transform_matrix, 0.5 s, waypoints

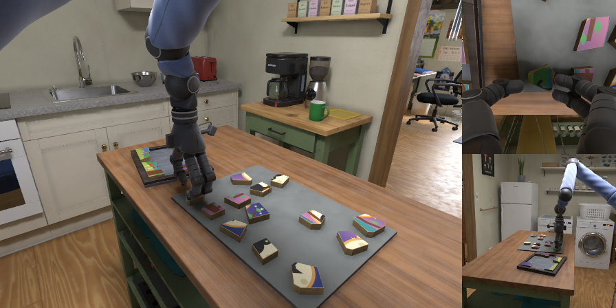R 586 -39 40, 0 -2 -100, -9 -100 2, 50, tips 0 -37 160, 15 36 162, -15 35 162. Base. Camera 259 -584 403, 60 70 -39, 76 -65 0
matrix: 0.995 -0.095 0.000 0.586 -0.095 -0.995 -0.023 -0.039 0.002 0.023 -1.000 0.040; gripper: 0.050; thumb: 0.000 -0.037 0.160; index: 0.015 0.036 0.162; middle: -0.015 0.035 0.162
base: 0.000 0.000 0.000

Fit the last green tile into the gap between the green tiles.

matrix: 0.995 -0.104 -0.001 0.589 -0.104 -0.994 -0.022 -0.043 0.001 0.022 -1.000 0.029; gripper: 0.051; middle: -0.015 0.035 0.161
